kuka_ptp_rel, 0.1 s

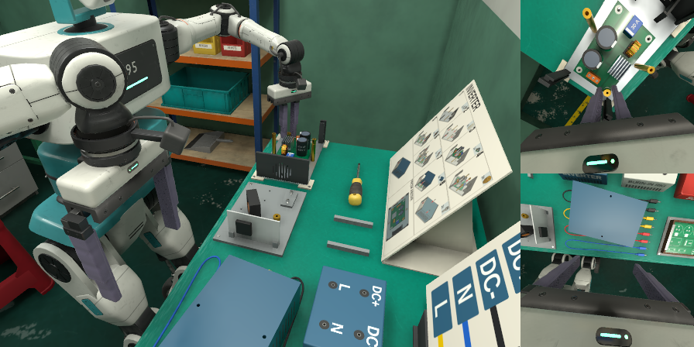R joints 122 65 -102 122 -70 97 -123, 356 -277 208, 0 0 -100, 0 -100 0, 128. L joints 85 89 -95 117 -94 81 -14, 344 430 38, 0 0 -100, -66 -75 0, 23. Torso joints 323. Base. Camera 647 -531 579, -32 76 -57, 93 37 -3

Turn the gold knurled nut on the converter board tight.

L: PTP_REL {A1 -0.64, A2 -0.03, A3 0.59, A4 -0.07, A5 0.00, A6 -0.06, A7 11.64}
